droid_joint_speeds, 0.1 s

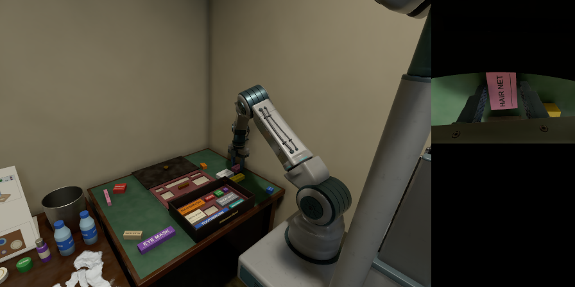R joints 4 51 -28 87 29 49 42, 598 -215 24, 0 0 -100, -99 -11 0, 47. Torso joints 448. Base. Camera -130 566 638, 69 -59 -41, -64 -77 2

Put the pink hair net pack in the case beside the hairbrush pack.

[0.00, 0.01, 0.00, -0.01, 0.00, 0.01, 0.00, 0.74, 0.000, 0.000, 0.000, 0.00]
